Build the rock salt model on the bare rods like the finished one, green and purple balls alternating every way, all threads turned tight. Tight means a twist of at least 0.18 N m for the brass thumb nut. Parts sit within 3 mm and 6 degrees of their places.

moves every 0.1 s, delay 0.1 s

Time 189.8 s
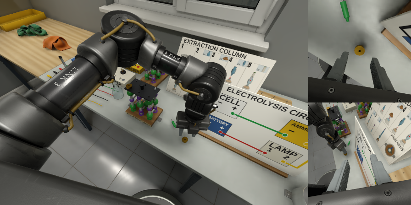C551 R599559304444564552568500573041e659542214 L535635317500600500600500490044e481542333 E513550

L500518499
L500525498
L500526499
L500523498
L499518499
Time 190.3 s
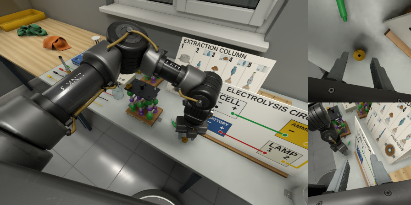C551 R599559304444564552568500573041e659542214 L535643316500600500600500490044e483549333 E513550

L499510499
hold
hold
L500500500500499500471
hold
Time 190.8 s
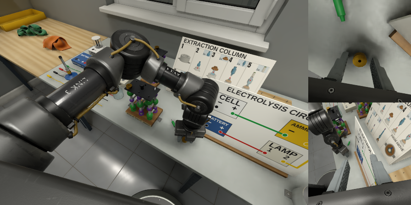C551 R599559304444564552568500573041e659542214 L535648316500600500599500490044e483552333 E513550

hold
L500500500
hold
hold
L500488500
L500474500e497477501
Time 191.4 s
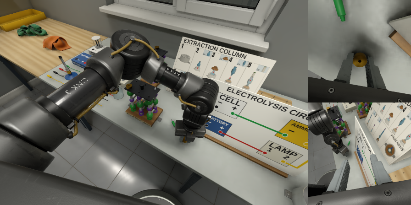C551 R599559304444564552568500573041e659542214 L535648316500600500600500491025e483551333 E513550

L500456500
L498445501501496500500e493452498
L492443505502481498500e484451500
L484447510502466496500e473451502
L478452516503456495500e467456502
